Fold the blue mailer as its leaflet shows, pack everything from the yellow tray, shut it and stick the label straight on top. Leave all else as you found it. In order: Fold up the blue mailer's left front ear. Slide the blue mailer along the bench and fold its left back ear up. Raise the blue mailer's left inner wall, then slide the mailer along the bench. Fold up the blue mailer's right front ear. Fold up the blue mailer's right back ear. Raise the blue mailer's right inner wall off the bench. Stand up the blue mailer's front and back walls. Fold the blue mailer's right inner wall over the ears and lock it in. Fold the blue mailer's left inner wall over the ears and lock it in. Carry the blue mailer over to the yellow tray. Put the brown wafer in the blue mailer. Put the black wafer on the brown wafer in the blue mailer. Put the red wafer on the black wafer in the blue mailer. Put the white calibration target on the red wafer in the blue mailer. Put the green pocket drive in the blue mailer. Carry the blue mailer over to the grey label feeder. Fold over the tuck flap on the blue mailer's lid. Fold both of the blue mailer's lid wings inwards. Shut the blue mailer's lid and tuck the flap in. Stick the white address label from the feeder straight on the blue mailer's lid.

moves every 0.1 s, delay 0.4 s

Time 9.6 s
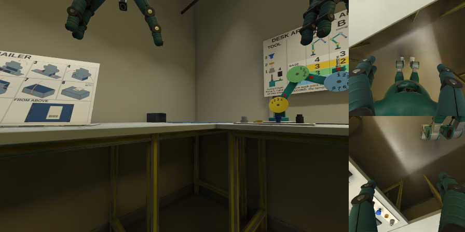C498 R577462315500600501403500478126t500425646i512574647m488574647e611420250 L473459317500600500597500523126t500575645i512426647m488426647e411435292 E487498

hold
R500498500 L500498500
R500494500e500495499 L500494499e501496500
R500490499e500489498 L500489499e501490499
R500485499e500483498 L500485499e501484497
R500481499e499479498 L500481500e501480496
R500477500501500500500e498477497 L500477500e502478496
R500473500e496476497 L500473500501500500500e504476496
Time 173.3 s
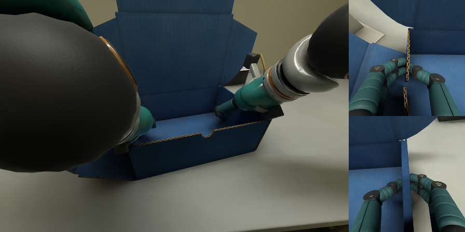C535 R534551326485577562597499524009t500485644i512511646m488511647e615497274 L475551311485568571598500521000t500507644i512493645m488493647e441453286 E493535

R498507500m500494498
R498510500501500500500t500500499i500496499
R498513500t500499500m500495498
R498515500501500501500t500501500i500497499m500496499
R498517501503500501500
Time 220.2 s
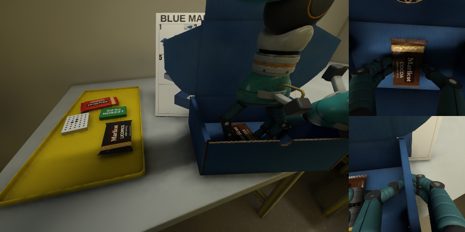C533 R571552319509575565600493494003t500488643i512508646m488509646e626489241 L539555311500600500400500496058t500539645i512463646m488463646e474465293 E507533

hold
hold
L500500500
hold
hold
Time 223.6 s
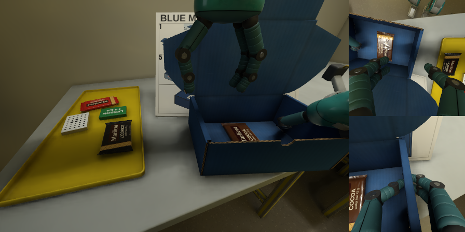C533 R571552319509575565600494494003t500488643i512508645m488509646e626489241 L512523309499600500402500481074t500546645i512455647m488456646e445436296 E507533

L441510510499495501500e452504485
L456511511499496501500
L479506506
hold
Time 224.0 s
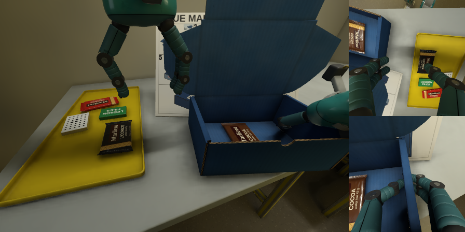C533 R571552319509575565600494494003t500488643i512508645m488509646e626489241 L484524308500600500404500472074t500546645i512455647m488456646e419433292 E507533

hold
hold
hold
hold
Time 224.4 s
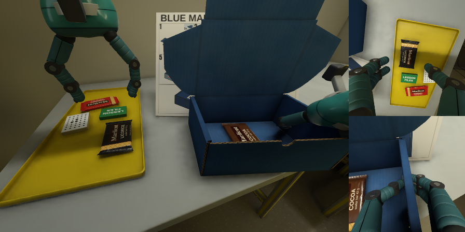C533 R571552319509575565600494494003t500488643i512508645m488509646e626489241 L466527311500600500406499466074t500546645i512455647m488456646e405435287 E507533

L500498500
hold
hold
hold
L498519502500501500500
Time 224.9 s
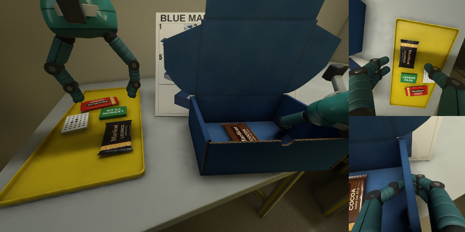C533 R571552319509575565600494494003t500488643i512508645m488509646e626489241 L466527311499600500406499466074t500546645i512455647m488456646e405435287 E507533

L495538504500502500500
L493546505500503500500
L494543505e506522510
L496536503500502500500e508518509
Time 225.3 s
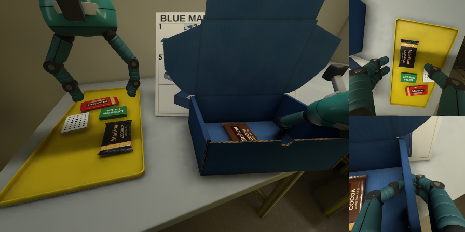C533 R571552319509575565600494494003t500488643i512508645m488509646e626489241 L466527311499600500406499466074t500546645i512455647m488456646e405434287 E507533

L499528501
L500521499
L500512500
L500506500
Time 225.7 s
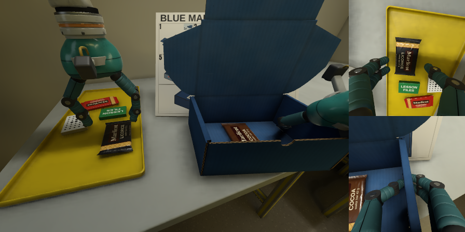C533 R571552319509575565600494494003t500488643i512508645m488509646e626489241 L464545313499600499405499470074t500546645i512455647m488456646e406444291 E507533

L500502500
hold
hold
Lt500495500i500505500m500505500
